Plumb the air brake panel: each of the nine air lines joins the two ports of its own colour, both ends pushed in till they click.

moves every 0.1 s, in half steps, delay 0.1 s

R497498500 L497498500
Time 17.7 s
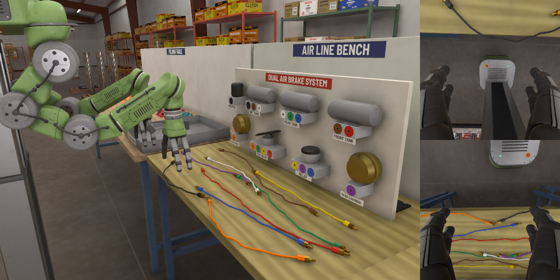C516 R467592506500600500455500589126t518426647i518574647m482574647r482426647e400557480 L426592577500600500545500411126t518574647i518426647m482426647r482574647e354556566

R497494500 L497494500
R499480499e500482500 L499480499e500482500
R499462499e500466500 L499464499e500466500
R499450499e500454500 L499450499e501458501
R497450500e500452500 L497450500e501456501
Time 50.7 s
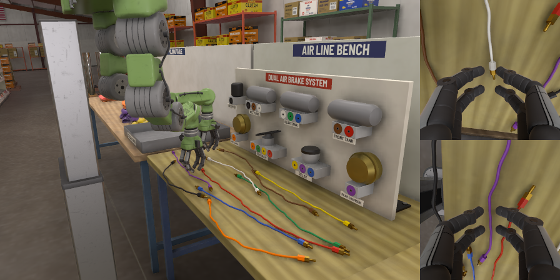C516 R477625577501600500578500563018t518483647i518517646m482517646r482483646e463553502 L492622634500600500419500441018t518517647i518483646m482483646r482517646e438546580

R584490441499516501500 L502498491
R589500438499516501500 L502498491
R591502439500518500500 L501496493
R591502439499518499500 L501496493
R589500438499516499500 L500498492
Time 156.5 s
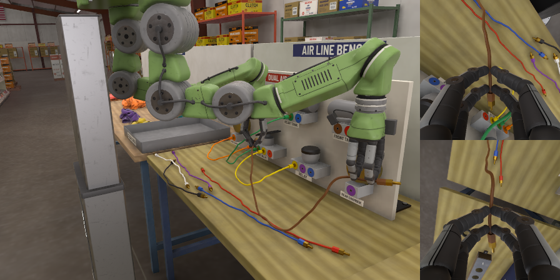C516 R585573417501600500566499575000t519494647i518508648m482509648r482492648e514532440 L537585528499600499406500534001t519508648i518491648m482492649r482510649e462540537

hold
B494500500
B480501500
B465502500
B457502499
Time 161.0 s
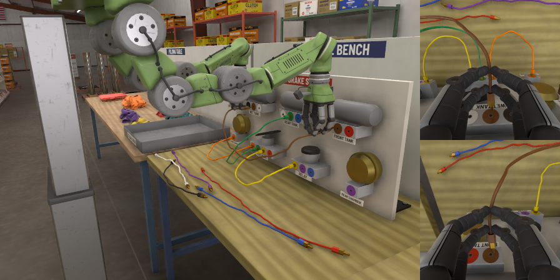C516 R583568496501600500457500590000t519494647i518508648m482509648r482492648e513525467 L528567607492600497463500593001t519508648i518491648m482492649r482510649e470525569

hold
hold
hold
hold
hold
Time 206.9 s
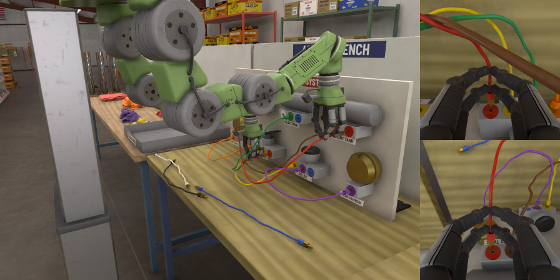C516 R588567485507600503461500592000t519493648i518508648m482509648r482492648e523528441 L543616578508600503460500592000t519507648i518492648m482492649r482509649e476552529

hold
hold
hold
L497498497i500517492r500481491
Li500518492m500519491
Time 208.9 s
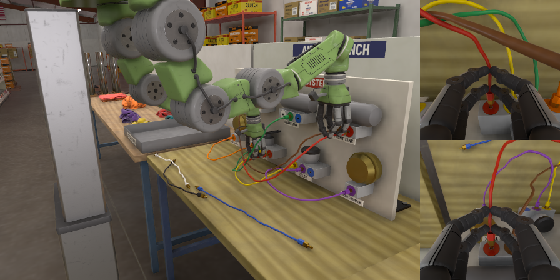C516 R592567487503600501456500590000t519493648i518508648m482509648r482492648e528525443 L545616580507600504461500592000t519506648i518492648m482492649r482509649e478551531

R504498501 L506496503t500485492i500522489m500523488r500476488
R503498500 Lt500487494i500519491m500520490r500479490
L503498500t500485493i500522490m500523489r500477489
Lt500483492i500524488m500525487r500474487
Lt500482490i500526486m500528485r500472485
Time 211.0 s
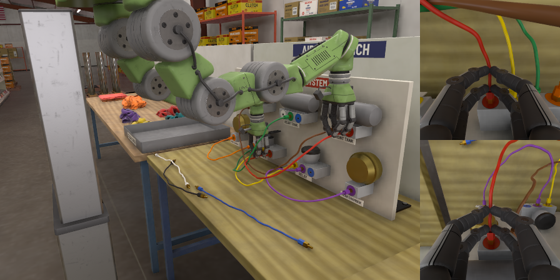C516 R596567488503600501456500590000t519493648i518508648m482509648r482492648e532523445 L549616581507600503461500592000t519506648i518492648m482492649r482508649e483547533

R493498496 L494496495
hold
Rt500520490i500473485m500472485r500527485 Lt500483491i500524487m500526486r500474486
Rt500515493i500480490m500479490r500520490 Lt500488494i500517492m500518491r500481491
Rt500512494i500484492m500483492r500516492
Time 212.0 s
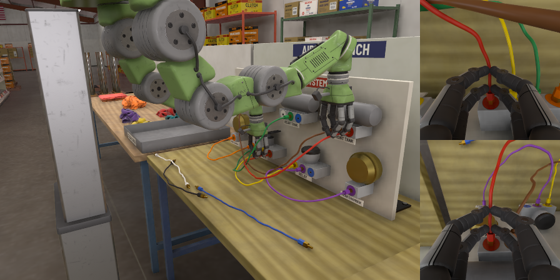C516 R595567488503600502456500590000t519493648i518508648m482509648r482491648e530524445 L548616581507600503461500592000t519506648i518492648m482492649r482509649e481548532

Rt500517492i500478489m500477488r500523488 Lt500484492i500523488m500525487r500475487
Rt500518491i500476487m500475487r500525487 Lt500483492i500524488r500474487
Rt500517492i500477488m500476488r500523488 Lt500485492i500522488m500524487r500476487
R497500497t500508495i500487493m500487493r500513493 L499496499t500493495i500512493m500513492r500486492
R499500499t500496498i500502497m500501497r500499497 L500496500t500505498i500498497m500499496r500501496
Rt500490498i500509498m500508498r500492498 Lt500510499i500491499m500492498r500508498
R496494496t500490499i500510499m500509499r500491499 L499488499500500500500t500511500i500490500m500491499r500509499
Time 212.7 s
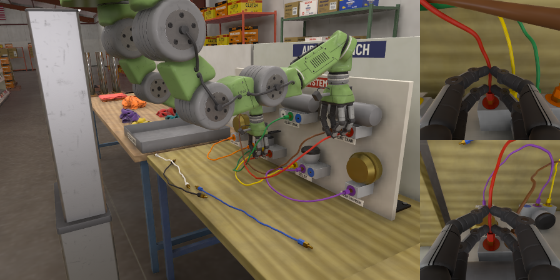C516 R595567488503600502456500590000t519492647i518508647m482509648r482491648e530524445 L548616581507600503461500592000t519507647i518492647m482491648r482509648e481548533

R494484495i500509501m500508500 L496472496i500491500r500508500
R495472490499504501500t500498500i500504501m500504500r500497500 L498450493500490500500t500502500i500495500m500496500r500503500
R499454480499512504500m500501500 L505418488499472501500i500499500m500499500
R501452469499522504500 L509404484497458503500i500501500
R505470456499528504500i500499500 L503418479497448503500i500502500
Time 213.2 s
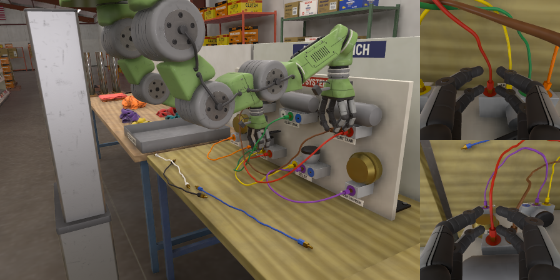C516 R595560485502600501462500592019t519483646i518518647m482518646r482483646e531517443 L549602580506600504449500586020t519517647i518481647m482483647r482517646e483543532

R507496444499532504500 L489442471497444503500
R507520436499534504500 L474456466497444503500
R507538430500536503500 L464464462497442503500
R507554425500538503500e500546465 L450472457497442503500
R505564421500538500500e494552462 L440476456497444503500e461508472
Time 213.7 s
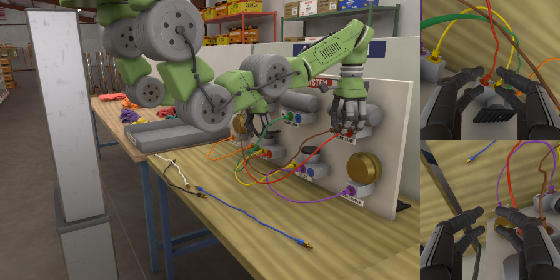C516 R597564470498600500493500600018t519483646i518517647m482518646r482483646e531521435 L544588572502600504413500549018t519517647i518483646m482483647r482517646e477540526

R504570422499536499500e488552462 L437480459499450501500e456510471
R504562433499532499500 L443486464499460501500
R502544456499522499500 L459492474499474501500
R500526476499512499500 L475498486499484501500
hold
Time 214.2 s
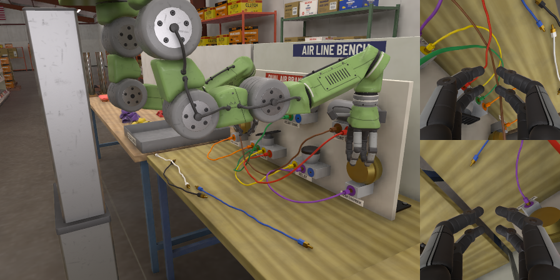C516 R599579454498600500519500598018t519483646i518517647m482518646r482483646e528530428 L531584563501600505401500515018t519517647i518483646m482483647r482517646e468541520

R499500499
hold
hold
hold
hold
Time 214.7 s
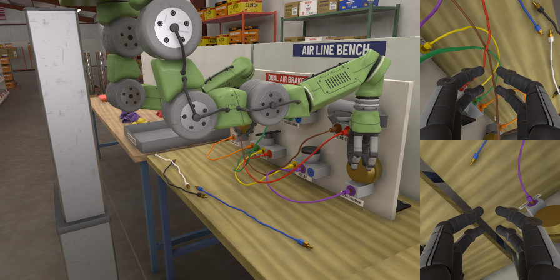C516 R599580453499600500521501598018t519483646i518517647m482518646r482483646e528531427 L530585563500600504401499512018t519517647i518483646m482483647r482517646e467541519

R500498500 L497498497
hold
R499498501
hold
hold
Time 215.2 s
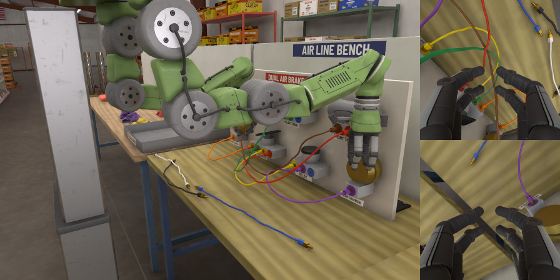C516 R599580453499600500521500598018t519483646i518517647m482518646r482483646e528530427 L530584562500600504401499512018t519517647i518483646m482483647r482517646e467541519

hold
B495504500
B486513500
B475523500
B466531500
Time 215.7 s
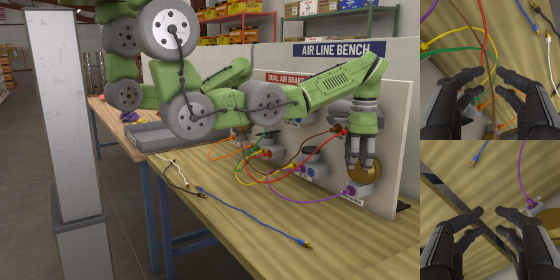C516 R594581454498600500521500598018t519483646i518517647m482518646r482483646e520530429 L525585563499600504401499512018t519517647i518483646m482483647r482517646e460541521

B459536501
B457538501
B460537500
B466531500
R511506497501500501500 B475523500
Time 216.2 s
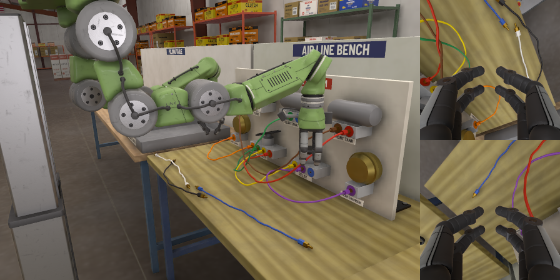C516 R562579463499600500521501598018t519483646i518517647m482518646r482483646e493530437 L493584572501600504401500512018t519517647i518483646m482483647r482517646e432541529

R513506495 B486513500
hold
hold
hold
hold
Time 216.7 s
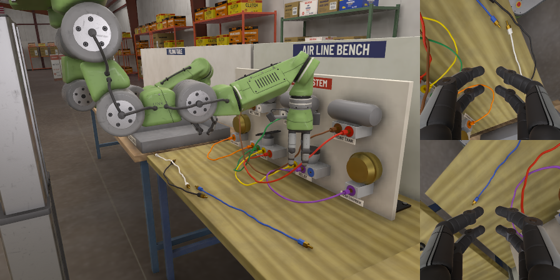C516 R561580464498600500521500598018t519483646i518517647m482518646r482483646e489530438 L492585573500600504401499512018t519517647i518483646m482483647r482517646e428541530

hold
hold
hold
hold
hold
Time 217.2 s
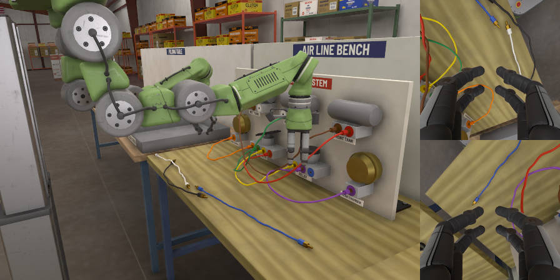C516 R559579464499600500521500598018t519483646i518517647m482518646r482483646e488531438 L490584573500600504401500512018t519517647i518483646m482483647r482517646e427541530

hold
R495512493500506500500 L498510487500492500500
R490528488500514500500 L493524475499484499500
R486552479501526499500 L491546457499470499500
R487572472500534497500 L490564442497458500500
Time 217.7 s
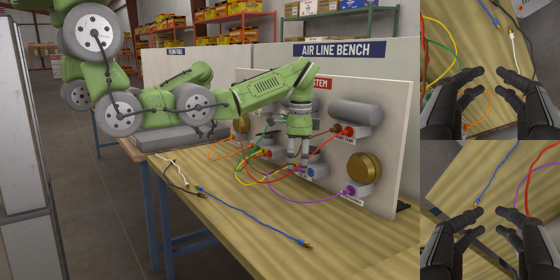C516 R559584462499600500528500596018t519483646i518517647m482518646r482483646e488532438 L490588570500600503400500504018t519517647i518483646m482483647r482517646e426542529

R490586469499540499500 L490574434497454500500
R494586471499542499500 L491576432497454497500
R497588470499542499500 L491578432497452497500
R502586472501540499500 L491576435499454499500
R505580474501538499500 L489572441499458499500
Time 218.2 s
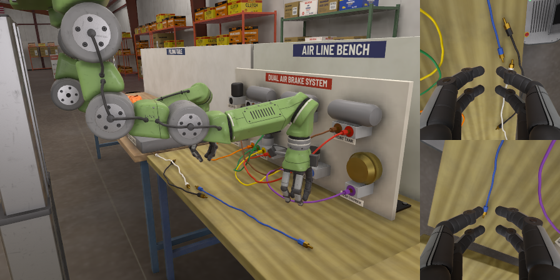C516 R558610454499600500564500576018t519483646i518517647m482518646r482483646e484544433 L488611550499600501410500457018t519517647i518483646m482483647r482517646e418551519

R506568478500534497500 L488562448499462499500
R505548483500524497500 L491544462499472499500
R504528490500514500500 L493526478499484499500
R500514497500508500500 L497512489499492499500
L497502497500498500500
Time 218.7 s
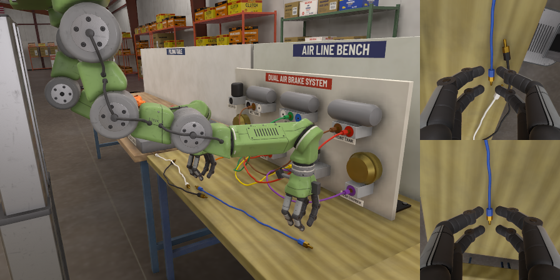C516 R560622450499600500579500562018t519483646i518517647m482518646r482483646e486547432 L487622541500600500422500438018t519517647i518483646m482483647r482517646e414554516

R497498500
hold
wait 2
R499498501 L499500501
hold
R499500501 L499498501
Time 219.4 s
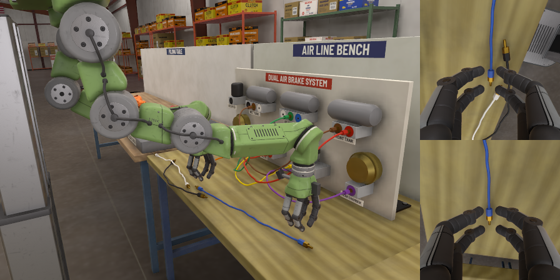C516 R560622450500600500579500562018t519483646i518517647m482518646r482483646e486547432 L487622542500600500421500438018t519517647i518483646m482483647r482517646e414554516

hold
R497498500
hold
R494502503 L498504496500498500500
R489510509499500499500 L502512491
R481524515 L509526484500496500500
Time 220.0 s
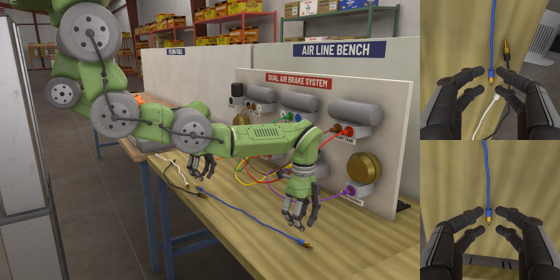C516 R560622451500600500579500562018t519483646i518517647m482518646r482483646e486547432 L487622541500600500422500438018t519517647i518483646m482483647r482517646e414554516

R474540522499500499500 L513542477500492500500
R477546522 L510550477500492500500
R485544513500500497500 L506546487
R492536506 L503536494501498499500
R496524502 L498524496
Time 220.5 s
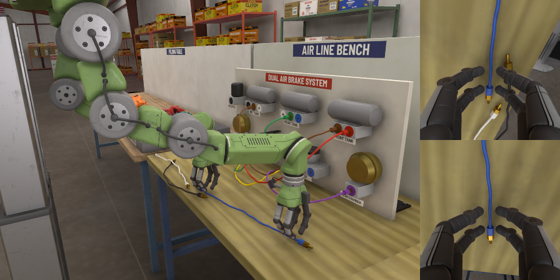C516 R555633455501600499579500562018t519483646i518517647m482518646r482483646e483551434 L490633537499600500425499434018t519517647i518483646m482483647r482517646e417556516

R499510501500500500500 L497512497
hold
Rt500502500i500497499m500496499r500503499
Rt500505498i500492497m500491497r500508497
Rt500508498i500488496m500488496r500512496
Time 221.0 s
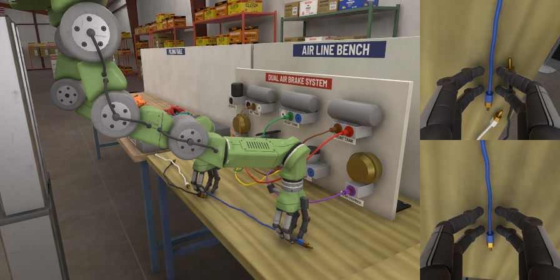C516 R555636455501600499579500562017t519483646i518516646m482517646r482483646e483551434 L490636537500600501425500434018t518517646i518483646m482483647r482517646e418557515

R499504499t500512496i500484494m500484494r500516494 L497506500t500496500i500504500m500505500r500495500
R499504499t500513495i500482492m500483492r500518492
Rt500512495i500484492m500483492r500518492 L497508500t500495500i500504500m500505500
Ri500484492m500483492 Lt500495500i500504500m500505500r500495500
Rt500512495m500482492 Li500504500m500505500r500495500
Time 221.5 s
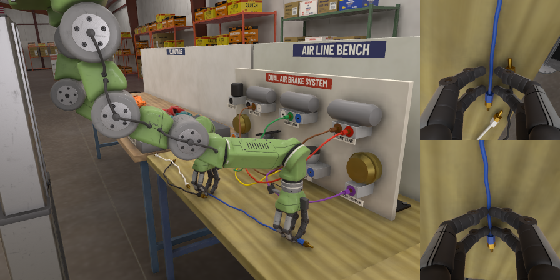C516 R555636455501600499579500562000t519491644i518506643m482508644r482492643e483551434 L490636537500600501425500434011t518514646i518487646m482487647r482513646e418557516

Ri500483492r500518492 L496506502t500495500i500504500m500505500
R499502501m500482491r500518491 Lt500495500i500504500m500505500r500495500
Rt500513494 Lt500495500i500504500m500505500r500495500
R497498500i500483491m500481490r500519490 L497502500t500495500i500505500m500506500
R497490500 L497494500t500494500i500505500m500507500r500493500
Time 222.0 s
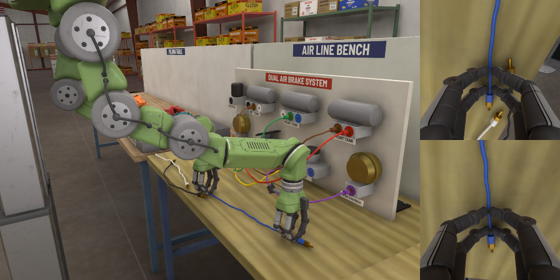C516 R555636455501600499579500562000t519491645i518505644m482508644r482492644e483551434 L490635537500600501425500434002t518508647i518491647m482491648r482510647e418557516

R497472500i500482491 L499478499t500493499i500506499m500508499r500492499
R496450504 L498456496t500492499i500508499m500503498r500497498
R492444506 L501446493t500495498i500506498m500508497r500493497e499492499
R490448508 L502448491t500489494i500516493m500518492r500483492
R492464506i500482490 L502464491t500483490i500525486m500527486r500474487
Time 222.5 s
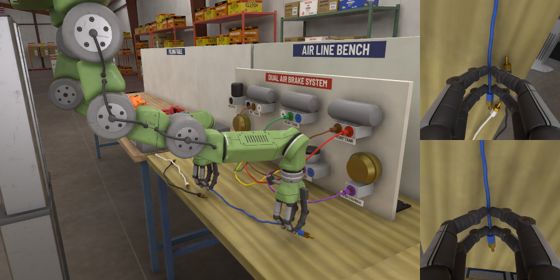C516 R554628456501600499579500562000t519490645i518505644m482508644r482493644e481550434 L491628536500600501425500434000t518506649i518491649m482491649r482509648e417556515

R496484504 Lt500479488i500530482m500532482r500468482
L500498500499500501500
Li500529483m500531482
hold
hold
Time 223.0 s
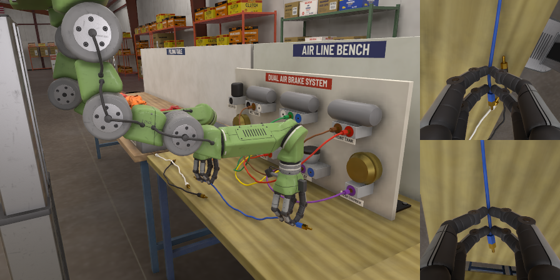C516 R553623457501600499579500562000t519490645i518505644m482508644r482493644e480548434 L492623535499600500425500434000t518504647i518492648m482493649r482509648e417554515

hold
L499498499
hold
hold
R488484508 L497484506500504500500
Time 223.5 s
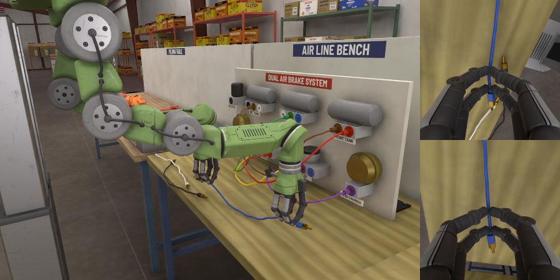C516 R553623457501600499579500562000t519490645i518505644m482508644r482493644e480548434 L492623535499600500425500434000t518504647i518492648m482493649r482509648e417554515

R475466518499502499500e480502504 L496466513500508500500
R458442534499504499500 L494440522500514500500
R441422549499506499500 L491420527500520500500
R439412558497508500500 L494412530500524500500
R441410562497508500500 L498414528500524500500
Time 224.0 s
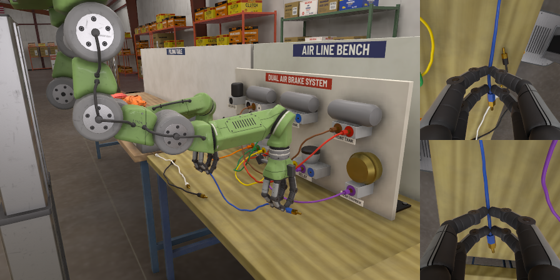C516 R545612464502600498580499560000t519490645i518505644m482508644r482493644e473547435 L491612539499600501419500441000t518504647i518492648m482493649r482509648e417551516

R445412566499508501500 L502422524500524500500
R448414569500510503500 L505426518500524500500
R449414573500512503500t500514493 L506432514499522501500
R451414574501512501500e501464531 L509438511499522501500
R458420573501512501500e509476535 L510448507499522499500
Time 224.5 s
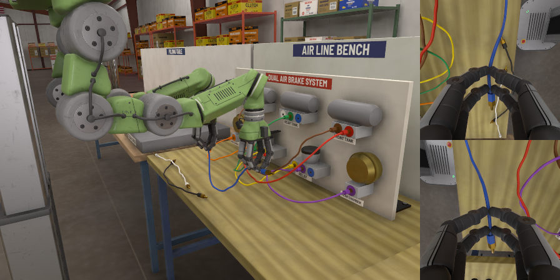C516 R531588482502600497585500552000t519490645i518505644m482508644r482493644e467536440 L492591545500600500408500461000t518504647i518492648m482493649r482509648e420542518

R466430567503512503500e511468535 L510458501499518499500e510490504
R477450549503510503500e509478519 L508470500499512501500e517488505
R487470529e509486519 L504484498499508501500e513492504
R494486513e506494511 L503492497
hold
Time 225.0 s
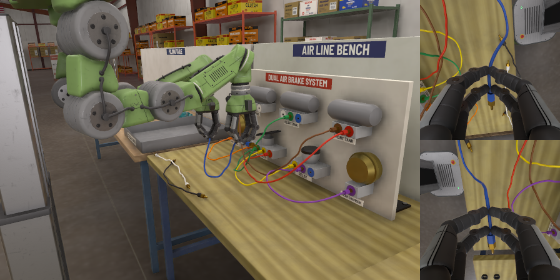C516 R523572497501600498589500545000t519490645i518505644m482508644r482493644e468530447 L495581546500600499403500475000t518504647i518492648m482493649r482509648e425538520

hold
hold
hold
hold
hold
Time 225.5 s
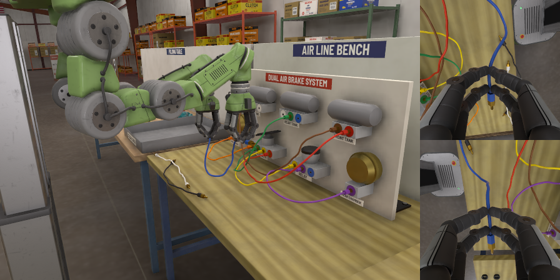C516 R523572497501600498589500545000t519490645i518505644m482508644r482493644e468530447 L495581546500600499403500475000t518504647i518492648m482493649r482509648e425538520

R499500499
hold
hold
hold
B503500500
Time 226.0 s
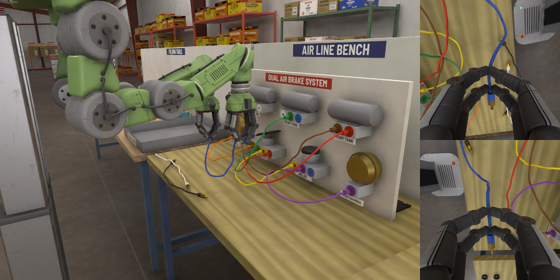C516 R523573497501600498589500545000t519490645i518505644m482508644r482493644e468530447 L495581546500600499403500475000t518504647i518492648m482493649r482509648e425538520

B511499500
B523499500
B535498500
B542497500
B545497500
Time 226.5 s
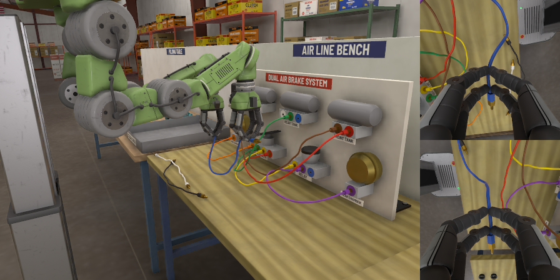C516 R532572501502600498589499545000t519490645i518505644m482508644r482493644e481530453 L504580550501600499403501475000t518504647i518492648m482493649r482509648e437538526

B543498500
B538498500
B528498500
B516499500
hold
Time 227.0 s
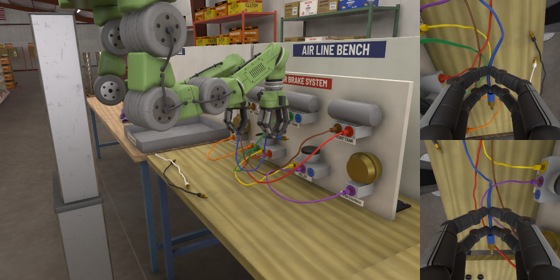C516 R552573510501600498589500545000t519490645i518505644m482508644r482493644e495530459 L524581559500600499403499475000t518504647i518492648m482493649r482509648e452538532

hold
hold
hold
hold
hold
